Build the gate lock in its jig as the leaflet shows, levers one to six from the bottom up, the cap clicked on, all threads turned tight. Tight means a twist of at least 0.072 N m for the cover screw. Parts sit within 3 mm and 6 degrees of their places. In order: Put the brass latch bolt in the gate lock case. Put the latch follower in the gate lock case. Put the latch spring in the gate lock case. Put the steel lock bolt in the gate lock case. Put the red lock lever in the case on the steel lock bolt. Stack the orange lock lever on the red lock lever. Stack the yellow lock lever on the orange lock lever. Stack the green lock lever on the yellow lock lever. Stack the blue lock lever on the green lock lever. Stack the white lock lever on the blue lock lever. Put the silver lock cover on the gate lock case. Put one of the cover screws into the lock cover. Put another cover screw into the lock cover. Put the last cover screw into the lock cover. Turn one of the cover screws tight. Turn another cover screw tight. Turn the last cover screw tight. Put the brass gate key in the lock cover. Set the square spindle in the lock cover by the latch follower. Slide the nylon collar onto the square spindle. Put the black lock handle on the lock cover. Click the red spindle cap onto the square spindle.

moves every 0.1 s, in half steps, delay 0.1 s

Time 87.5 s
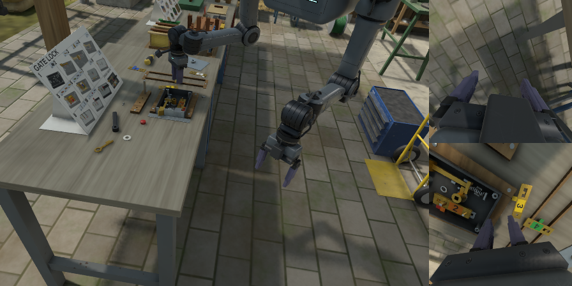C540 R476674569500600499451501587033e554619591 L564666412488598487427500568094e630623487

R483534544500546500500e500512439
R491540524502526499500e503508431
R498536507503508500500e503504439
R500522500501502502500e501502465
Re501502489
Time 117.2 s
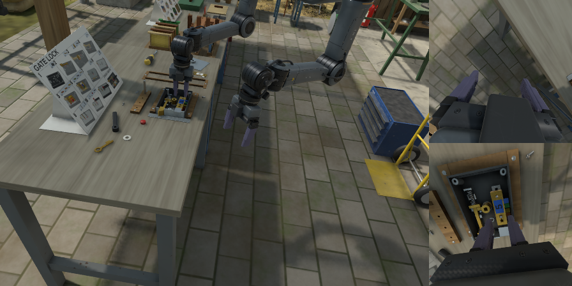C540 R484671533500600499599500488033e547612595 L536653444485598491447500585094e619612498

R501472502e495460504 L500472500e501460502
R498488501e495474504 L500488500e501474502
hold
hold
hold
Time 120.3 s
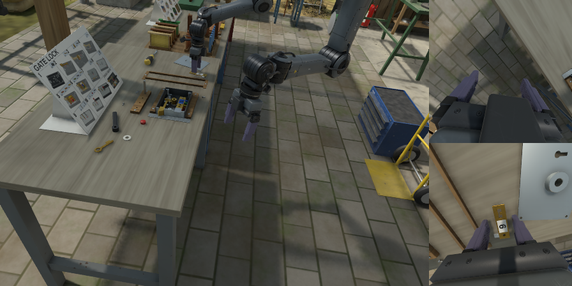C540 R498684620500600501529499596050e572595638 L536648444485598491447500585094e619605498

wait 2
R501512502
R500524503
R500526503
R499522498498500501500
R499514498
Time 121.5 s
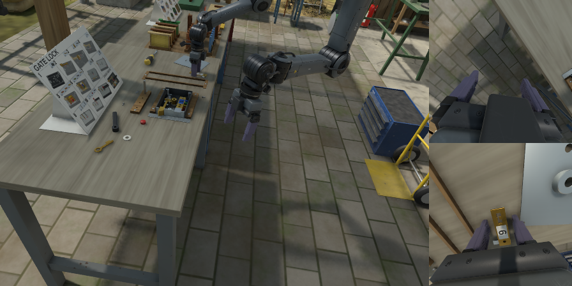C540 R498690620500600500530500595050e570595640 L535648444485598491447500585094e619605498

R500500500500500500460
hold
hold
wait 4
R500482500
R499462498e512504487
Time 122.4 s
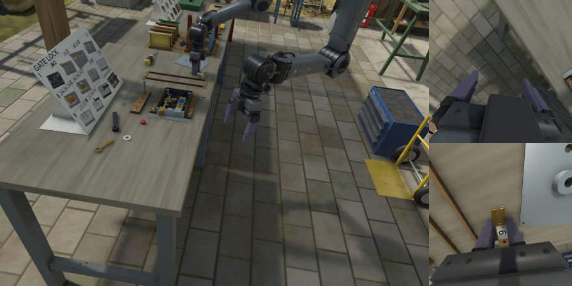C540 R498690620500600500530500595028e570595640 L535648444485598491447500585094e619605498

R499442493500496500500e512510474
R497430479499488498500e504516465
R491446450500470500500e484516469
R485470420502454499500e466516477
R485488404502446499500e454514481
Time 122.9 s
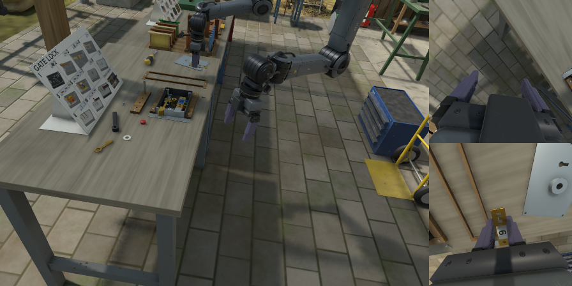C540 R497675612500600500514500599028e571597634 L535648444485598491447500585094e619605498

R482496401500442500500e449512484
R484500403499442498500e444512482
R485500401499444498500e442512476
R484500400500444500500e441510472
R485500401500444500500e438510466
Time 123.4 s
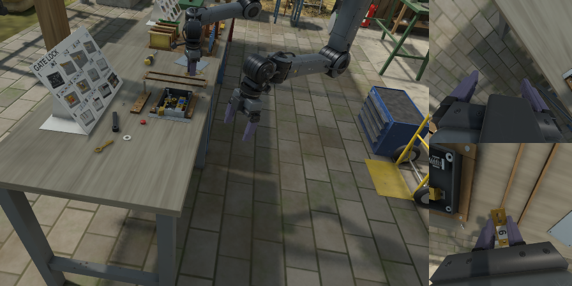C540 R492674585500600501461499592028e557600629 L535648444485598491447500585094e619604498

R484500403499444498500e435506462
R484500403499444498500e433504457
R484498400500442500500e434500452
R485500401500442500500e434496449
R485500401499444498500e434492446
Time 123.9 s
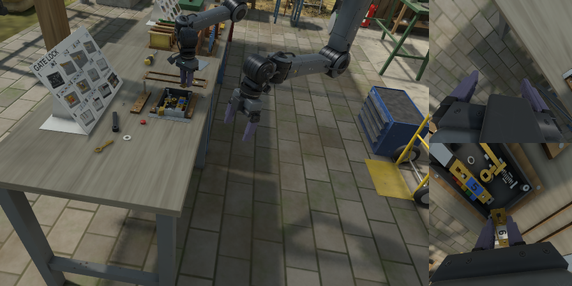C540 R488675557500600501418499557028e539602617 L536648444485598491447500585094e619605498

R484500403499446498500e434486443
R486508411497450500500e438482448
R488520426498458501500e448482455
R493528456500474500500
R498530483500490500500
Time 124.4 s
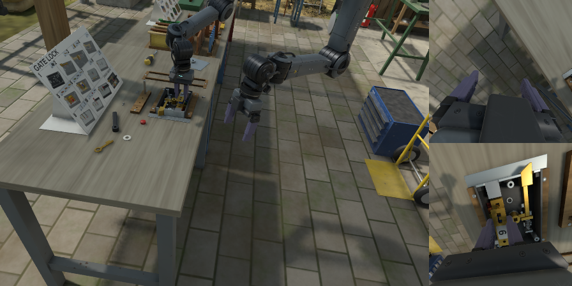C540 R484678534500600501401500515028e521598603 L535648444485598491447500585094e619605498

R499520498
hold
hold
hold
R501500502
hold
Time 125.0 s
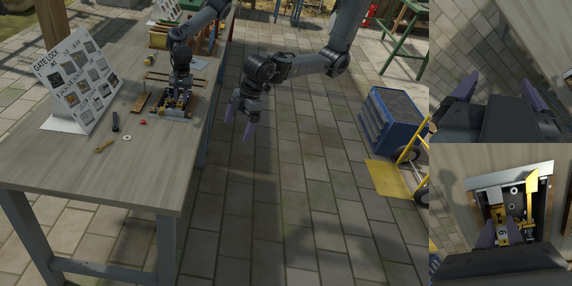C540 R484681533500600501401500513028e519597601 L536648444485598491447500585094e619605498

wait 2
R500508497497500500500
R500516494
R499512496
R500508497
hold
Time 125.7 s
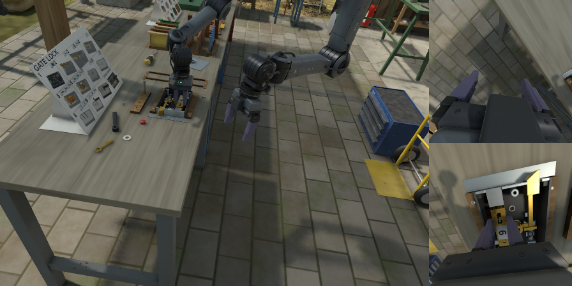C540 R484683532500600499401500513028e518596601 L535648444485598491447500585094e619605498

hold
hold
R500500500500500500510
R500500500500500500505
hold
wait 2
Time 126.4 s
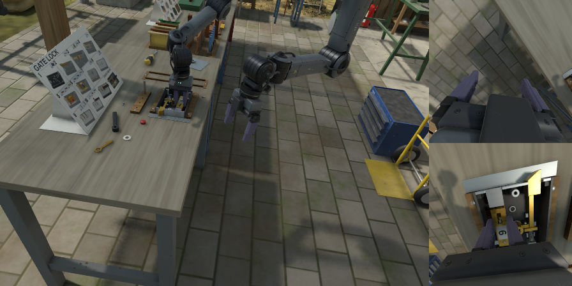C540 R484684532500600499401500513030e518596601 L536648444485598491447500585094e619605498

hold
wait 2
R501482502
R502462509500504500522
R503458534500516500500
R504464563500528500500e544518538
